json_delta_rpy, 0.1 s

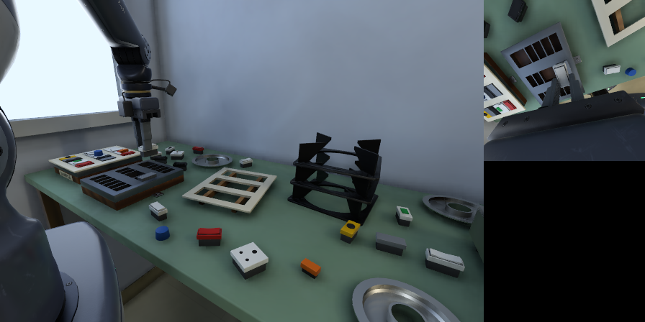R 293 383 932, 0 -1 -100, 30 -95 1, 21. Base. Camera 182 -241 1085, 53 79 -32, 83 -56 1

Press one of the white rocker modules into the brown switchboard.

{"arm": {"position": {"x": -14.0, "y": 21.8, "z": -6.9}, "rotation": {"roll": 0.1, "pitch": 0.0, "yaw": 1.1}, "grip": 0.12}}
